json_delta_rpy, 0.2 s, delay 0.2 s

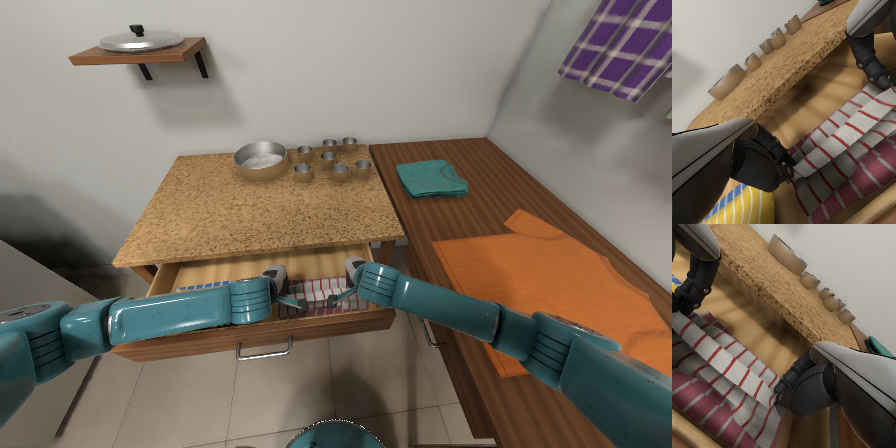R 483 -42 726, -1 4 -100, 99 12 0, 0, tips 9 44 122, 18 52 124, 5 57 125. L 460 138 726, 0 -4 -100, -99 -12 0, 0, tips 14 -46 122, 21 -53 125, 3 -52 124. Base. Head 0 47. Camera 170 0 1307, 68 0 -73, 0 -100 0

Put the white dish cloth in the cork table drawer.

{"right": {"position": {"x": -3.2, "y": -0.1, "z": -5.2}, "rotation": {"roll": -0.5, "pitch": 0.5, "yaw": 0.0}}, "left": {"position": {"x": -3.1, "y": 0.2, "z": -5.0}, "rotation": {"roll": -0.1, "pitch": 0.3, "yaw": 0.0}}}
